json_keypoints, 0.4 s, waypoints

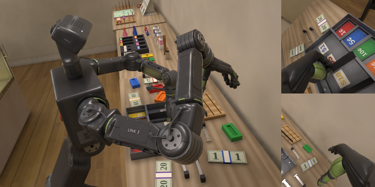R 458 -282 382, 0 0 -100, 100 0 0, 96, tips 15 -12 123, 21 106 124, 4 106 125, -13 107 122, -28 104 102. L 405 -4 74, 9 38 -92, 26 88 39, 0, tips 15 -40 124, 24 -53 125, 7 -53 125, -10 -43 56, -22 -42 51. Base. Camera -1 -879 847, 25 81 -53, 92 -37 -12
{"right": {"points": [458.4, -282.1, 502.2, 400.2, -281.8, 382.4, 516.2, -281.9, 382.1], "thumb": [14.9, -12.0, 123.1], "index": [21.1, 105.6, 124.2], "middle": [3.9, 106.3, 125.3], "ring": [-12.5, 106.7, 121.6], "little": [-28.2, 104.4, 102.2]}, "left": {"points": [394.8, -49.8, 184.2, 408.1, 5.0, 77.8, 402.8, -12.6, 69.9], "thumb": [15.4, -40.4, 123.6], "index": [23.9, -53.0, 124.9], "middle": [6.5, -52.7, 125.2], "ring": [-9.7, -42.9, 55.8], "little": [-21.6, -41.5, 50.9]}, "base": [0.0, 0.0, 0.000]}

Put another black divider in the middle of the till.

{"right": {"points": [458.4, -282.2, 502.1, 400.2, -282.1, 382.2, 516.2, -282.2, 382.1]}, "left": {"points": [394.1, -51.9, 179.2, 407.4, 3.0, 72.9, 402.1, -14.6, 65.0], "thumb": [22.4, -82.4, 97.5], "index": [18.1, -32.3, 113.4], "middle": [3.7, -30.5, 111.1], "ring": [-9.9, -43.2, 55.6], "little": [-20.8, -40.8, 51.6]}, "base": [-0.1, 0.1, 0.000]}
